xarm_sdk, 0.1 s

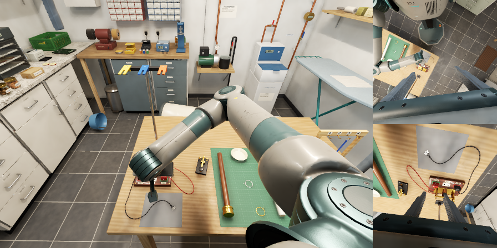R 521 -193 144, 41 -29 -87, 58 82 0, 58. L 443 15 712, 0 0 -100, 0 100 0, 128. Camera 125 -49 751, 63 -43 -65, -57 -82 0
right.set_servo_cartesian([521.4, -192.9, 144.4, -179.8, 29.9, 145.0])
right.set_gripper_position(384)
left.set_servo_cartesian([442.5, 15.1, 712.2, 180.0, -0.1, -180.0])
left.set_gripper_position(850)

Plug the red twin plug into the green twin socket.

finish()
